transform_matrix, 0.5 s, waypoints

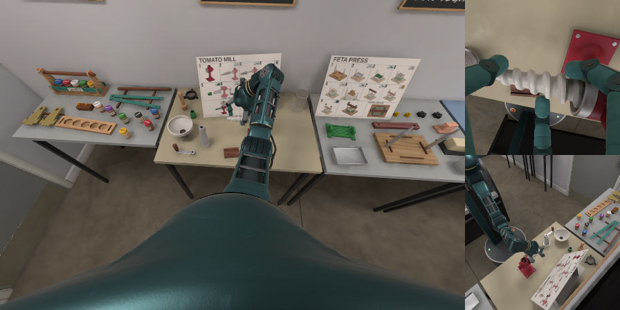R 634 -53 137, 1 10 -99, -42 -90 -10, 59, tips 0 -50 152, 31 18 152, -23 13 152. Base. Camera 97 -2 721, 51 -1 -86, -2 -100 0
matrix: 0.910 -0.415 0.013 0.634 -0.414 -0.905 0.099 -0.053 -0.030 -0.095 -0.995 0.137; gripper: 0.059; thumb: 0.000 -0.050 0.152; index: 0.031 0.018 0.152; middle: -0.023 0.013 0.152
base: 0.000 0.000 0.000

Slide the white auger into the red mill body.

matrix: 0.891 -0.452 0.041 0.628 -0.454 -0.888 0.072 -0.035 0.004 -0.083 -0.997 0.175; gripper: 0.091; thumb: 0.000 -0.054 0.152; index: 0.048 0.027 0.152; middle: -0.044 0.025 0.153
